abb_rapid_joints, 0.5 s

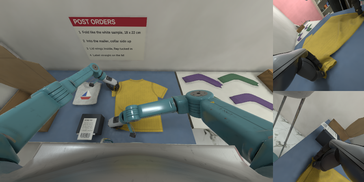R joints 57 7 -105 97 42 -42 13, 249 123 16, 0 0 -100, 0 100 0, 5, tips 15 35 125, 21 54 126, 4 56 125. L joints 59 20 -61 36 98 -68 -92, 535 186 17, 0 1 -100, 0 100 1, 8, tips 15 -34 125, 21 -57 125, 4 -56 125. Torso joints 375. Base. Camera 116 1 619, 56 1 -83, 1 -100 0
T_ROB_R: MoveAbsJ [57.2,7.1,-104.7,96.7,42.1,-41.9,13.3], vmax, fine, tool0;
T_ROB_R: g_MoveTo 4.7;
T_ROB_R: Set_thumb [14.7,35.4,125.0];
T_ROB_R: Set_index [21.0,54.3,126.1];
T_ROB_R: Set_middle [4.0,55.8,125.3];
T_ROB_L: MoveAbsJ [58.7,20.3,-61.5,35.9,97.8,-67.9,-91.9], vmax, fine, tool0;
T_ROB_L: g_MoveTo 7.5;
T_ROB_L: Set_thumb [15.0,-34.2,124.5];
T_ROB_L: Set_index [20.9,-57.4,125.3];
T_ROB_L: Set_middle [3.7,-56.1,125.4];
Set_torso [375.1];
Set_base [0.0,0.0,0.0];

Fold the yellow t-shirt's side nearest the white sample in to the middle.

T_ROB_R: MoveAbsJ [57.0,7.7,-104.9,96.8,41.9,-41.6,13.1], vmax, fine, tool0;
T_ROB_R: g_MoveTo 0.0;
T_ROB_R: Set_thumb [15.6,40.5,124.3];
T_ROB_R: Set_index [21.5,49.8,124.8];
T_ROB_R: Set_middle [3.9,51.2,125.1];
T_ROB_L: MoveAbsJ [58.7,19.3,-61.4,34.4,97.9,-67.9,-92.7], vmax, fine, tool0;
T_ROB_L: g_MoveTo 0.0;
T_ROB_L: Set_thumb [14.9,-38.2,124.1];
T_ROB_L: Set_index [20.9,-47.8,124.7];
T_ROB_L: Set_middle [3.6,-46.2,124.7];
